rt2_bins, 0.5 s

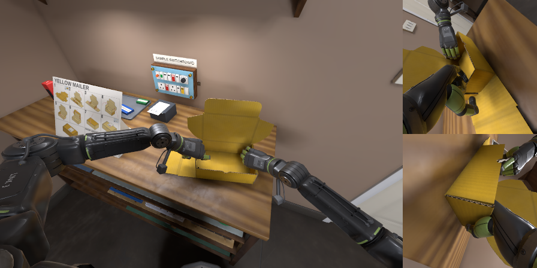R 567 -116 31, 79 -8 -61, 7 100 -4, 5, tips 13 43 123, 20 62 123, 4 63 124, -12 64 121, -27 64 109. L 503 123 49, 39 3 -92, -10 100 -1, 24, tips 17 -20 107, 17 -74 108, 7 -43 73, -10 -40 65, -22 -39 57. Base. Head 12 43. Camera 99 18 587, 71 14 -69, 20 -98 0

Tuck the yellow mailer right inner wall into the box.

0 128 127 128 128 128 128 255 128 128 128 128 128 128 128 128 128 128 128 128 128 128 128 128 111 143 128 128 128 190 128 128 128 128 128 128 128 128 129 128 128 128 128 128 130 128 128 128 128 128
